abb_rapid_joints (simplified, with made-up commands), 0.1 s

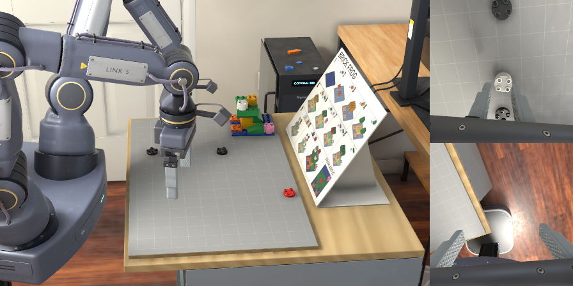R joints -21 15 -3 96 -19 76 24, 421 -161 288, 0 0 -100, 0 -100 0, 110. L joints 26 15 -11 123 -25 32 -11, 301 397 73, 0 0 -100, 9 -100 0, 29. Torso joints 467. Base. Camera 689 -1326 1031, -15 86 -49, 99 17 1
T_ROB_R: MoveAbsJ [-21.2,15.2,-3.1,95.7,-18.8,76.3,23.7], v10, fine, tool0;
T_ROB_R: g_MoveTo 110.0;
T_ROB_L: MoveAbsJ [26.1,15.2,-11.3,123.2,-25.1,31.8,-11.0], v10, fine, tool0;
T_ROB_L: g_MoveTo 28.7;
Set_torso [466.8];
Set_base [0.0,0.0,0.0];

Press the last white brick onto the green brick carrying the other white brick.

T_ROB_L: MoveAbsJ [25.9,16.8,-12.0,124.8,-26.5,28.7,-10.0], v150, fine, tool0;
Set_base [0.0,-0.1,0.0];
